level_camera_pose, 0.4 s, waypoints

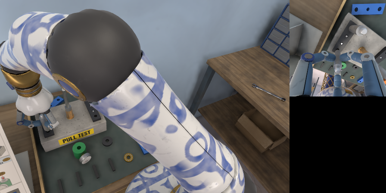R -251 543 364, 0 100 0, 88 0 48, 13, tips 0 -14 131, 13 7 132, -13 7 132. Base. Camera 1453, 8 73 68, 99 -11 0
R437636341500600500588500548013t500500500i500500500m500500500 B500500500

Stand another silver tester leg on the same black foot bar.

R437638341500600500588500548000t500505498i492496495m507497496
